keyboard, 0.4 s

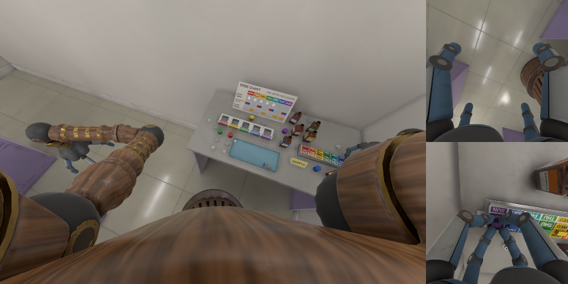R 809 799 272, 0 100 0, -55 0 84, 26, tips 0 -24 178, 20 -1 178, -1 22 178, -18 1 178. L -683 775 288, 0 100 0, 67 0 74, 195, tips 0 110 179, 110 0 179, 0 -110 179, -110 0 179. Camera 847, 0 90 45, 100 0 0

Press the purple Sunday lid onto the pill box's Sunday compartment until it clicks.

R> a21 r48 w25 e4 z25 thumb 0 -13 1 index 18 1 1 middle 2 16 1 ring -20 -1 1
